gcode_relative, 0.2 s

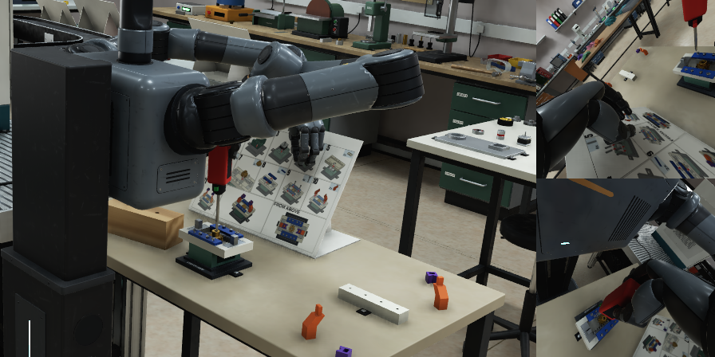R 261 -25 277, 0 -1 -100, -46 89 0, 35, tips 17 20 124, 26 71 125, 6 71 124, -14 43 56. L 559 5 209, 0 0 -100, 34 94 0, 19, tips 17 -29 123, 25 -64 125, 6 -64 125, -13 -41 67. Base. Camera -892 -1221 734, 71 64 -29, 69 -72 8

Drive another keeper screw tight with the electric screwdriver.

T1 G91 G1 X-3.2 Y0.3 Z-5.4 A0.0 B0.0 C-0.8 S20.1
T2 G91 G1 X0.0 Y0.0 Z0.0 A0.0 B0.0 C0.0 S18.9
